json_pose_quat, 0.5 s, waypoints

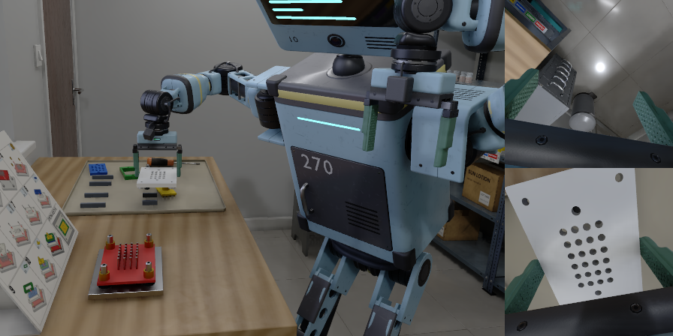R 247 -531 99, -1 0 -100, 81 -59 -1, 110. L 331 277 338, 0 0 -100, 0 100 0, 110. Base. Camera 994 616 491, -68 -68 -26, -72 70 5
{"right": {"position": [0.247, -0.531, 0.099], "rotation": [0.002, -0.890, -0.455, 0.005], "gripper": 0.110}, "left": {"position": [0.331, 0.277, 0.338], "rotation": [0.000, 0.000, -1.000, 0.000], "gripper": 0.110}, "base": [0.000, 0.000, 0.000]}

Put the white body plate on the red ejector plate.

{"right": {"position": [0.392, -0.393, 0.103], "rotation": [0.002, -0.886, -0.464, 0.003], "gripper": 0.100}}
